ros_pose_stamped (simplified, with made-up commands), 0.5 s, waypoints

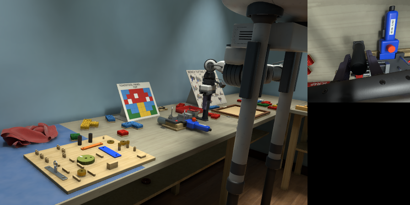R 524 -211 114, 0 0 -100, -22 98 0, 35. Base. Camera -254 925 397, 71 -68 -20, -68 -73 7
pose: {position: {x: 0.5241, y: -0.2113, z: 0.1142}, orientation: {x: 0.109, y: -0.994, z: -0.001, w: 0.001}}
gripper: {position: 0.0350}
base: {forward: 0.0000, left: 0.0000, turn_left: 0.000}

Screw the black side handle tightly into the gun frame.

pose: {position: {x: 0.5242, y: -0.2113, z: 0.1139}, orientation: {x: 0.061, y: -0.998, z: -0.001, w: 0.001}}
gripper: {position: 0.0000}
